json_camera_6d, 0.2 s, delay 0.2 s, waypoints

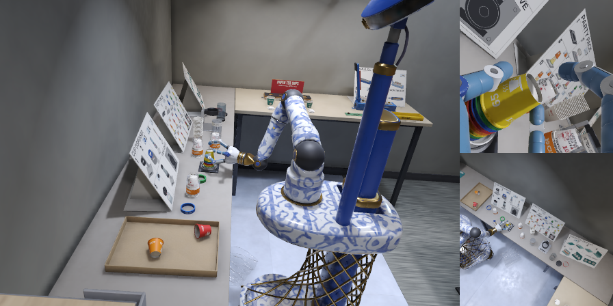R -94 -14 1678, -93 -24 29, 36 -80 48, 55, tips 0 -36 147, 30 17 146, -32 19 147. Base. Camera 877, 7 -88 -46
{"arm": {"position": [-0.094, -0.014, 1.678], "rotation": [-0.120, -0.553, -0.825, 0.359, -0.799, 0.483], "gripper": 0.055, "thumb": [0.000, -0.036, 0.147], "index": [0.030, 0.017, 0.146], "middle": [-0.032, 0.019, 0.147]}, "base": [0.000, 0.000, 0.000]}

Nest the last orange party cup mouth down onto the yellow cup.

{"arm": {"position": [-0.095, -0.031, 1.665], "rotation": [-0.120, -0.553, -0.825, 0.359, -0.799, 0.483], "gripper": 0.056, "thumb": [0.000, -0.037, 0.147], "index": [0.031, 0.018, 0.146], "middle": [-0.032, 0.019, 0.147]}, "base": [0.000, 0.000, 0.000]}
